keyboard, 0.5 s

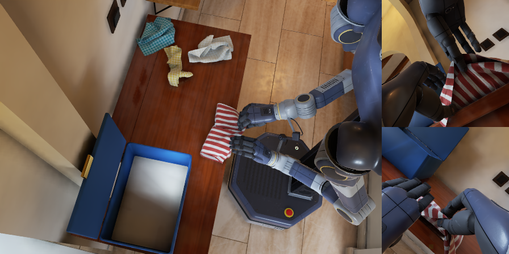R 217 1164 472, -47 88 -2, -88 -47 -5, 0, tips 18 41 125, 22 53 126, 8 51 127, -13 47 122, -28 48 109. L 187 1193 414, -94 24 22, 23 97 -6, 44, tips 15 -18 124, 21 -76 125, 4 -77 125, -12 -77 121, -28 -80 110. Base. Camera 1233, 2 93 37, 100 -2 0

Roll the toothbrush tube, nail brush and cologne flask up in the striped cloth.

L> a12 r1 w3
